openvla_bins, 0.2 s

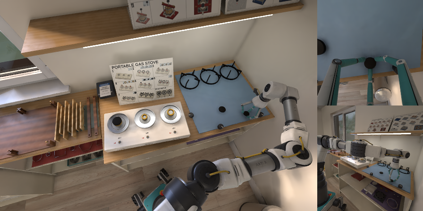R 627 56 1048, 0 49 87, 91 35 -20, 33, tips 0 -22 198, 20 11 198, -20 12 199. Base. Head -39 60. Camera 1763, -1 -49 -87

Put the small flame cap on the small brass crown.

118 120 112 128 128 128 27 128 128 128 128 128 128 128 128 128 128 128 128 128 128
